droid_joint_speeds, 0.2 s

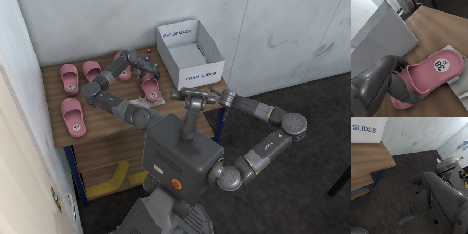R joints 122 17 -96 117 -107 87 -79, 436 16 164, 0 0 -100, 100 0 0, 96, tips 15 -12 123, 21 106 124, 4 106 125, -13 107 122, -28 104 102. L joints -35 76 48 93 104 -66 -43, 401 538 49, 0 0 -100, -86 52 0, 87, tips 16 5 124, 21 -97 124, 4 -96 125, -13 -93 121, -27 -84 109. Torso joints 188. Base. Camera -635 -449 1487, 51 38 -78, 65 -76 5

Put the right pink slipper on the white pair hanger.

[0.00, 0.00, 0.00, 0.00, 0.00, 0.00, 0.00, 0.00, 0.000, 0.000, 0.000, 0.000, 0.000, 0.000, 0.000, 0.000, 0.000, 0.000, 0.000, 0.000, 0.000, 0.000, 0.000, 0.00, 0.00, 0.00, 0.00, 0.00, 0.00, 0.00, 0.06, 0.002, 0.019, -0.002, 0.000, -0.018, -0.001, 0.001, -0.019, 0.000, -0.001, -0.019, -0.001, 0.000, -0.011, 0.000, 0.000, 0.000, 0.000, 0.00]
